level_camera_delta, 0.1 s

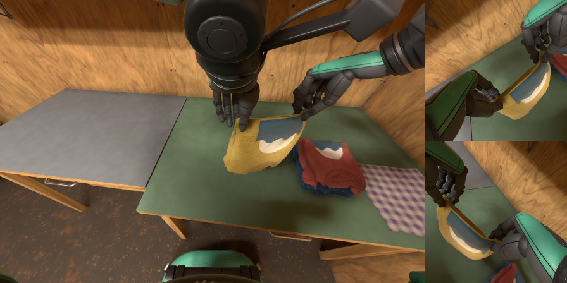R 204 191 260, -14 99 -6, -43 0 90, 3, tips 17 41 124, 24 56 127, 5 63 124, -13 53 122, -28 55 109. L 64 193 229, 15 99 -2, -9 -1 -100, 2, tips 14 -40 125, 19 -57 126, 3 -57 125, -13 -49 122, -28 -51 110. Base. Head 0 40. Camera 1292, 0 74 68, 100 0 0

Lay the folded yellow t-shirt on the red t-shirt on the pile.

R504500495500500500497t502530485i495478491m500496498r500500500l500501500 L505500494500499500498t505466483i500521491m501509495r500500500 B500500500
